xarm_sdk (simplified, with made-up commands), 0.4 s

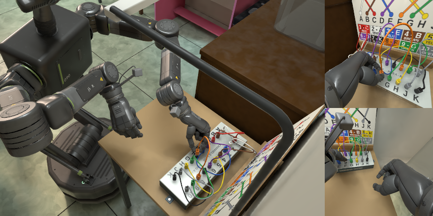R 452 -126 159, 31 20 -93, 54 -84 0, 8, tips 15 31 124, 15 63 125, 6 44 74, -10 40 67, -21 39 60. L 649 -78 92, 18 -49 -85, -94 -35 0, 1, tips 16 -36 124, 16 -59 126, 7 -45 63, -10 -43 56, -22 -41 51. Base. Camera 714 -543 900, -24 57 -79, 92 39 0
right.set_servo_cartesian([452.0, -126.1, 158.8, 180.0, -21.9, 32.9])
right.set_gripper_position(69)
right.move_thumb(15.3, 30.6, 124.4)
right.move_index(15.3, 63.0, 125.2)
right.move_middle(6.1, 43.7, 74.5)
right.move_ring(-9.7, 39.7, 66.7)
right.move_little(-20.9, 38.7, 60.0)
left.set_servo_cartesian([649.3, -78.2, 92.3, 179.9, -31.4, -69.5])
left.set_gripper_position(6)
left.move_thumb(15.8, -36.0, 124.1)
left.move_index(16.0, -58.6, 125.8)
left.move_middle(6.7, -44.8, 62.7)
left.move_ring(-10.3, -42.6, 55.8)
left.move_little(-21.8, -41.5, 50.9)
base.move(0.0, 0.0, 0.0)

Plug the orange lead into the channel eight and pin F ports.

right.set_servo_cartesian([452.1, -125.9, 158.6, 180.0, -21.9, 32.9])
right.set_gripper_position(70)
right.move_thumb(15.2, 30.7, 124.4)
right.move_index(15.1, 63.0, 125.3)
right.move_middle(6.5, 43.5, 74.8)
right.move_ring(-9.8, 39.8, 66.4)
right.move_little(-20.7, 38.7, 60.1)
left.set_servo_cartesian([652.3, -79.7, 90.7, 179.9, -31.4, -69.5])
left.set_gripper_position(0)
left.move_thumb(16.5, -43.5, 121.7)
left.move_index(17.0, -47.6, 122.8)
left.move_ring(-10.6, -43.0, 55.6)
left.move_little(-21.3, -41.2, 51.5)
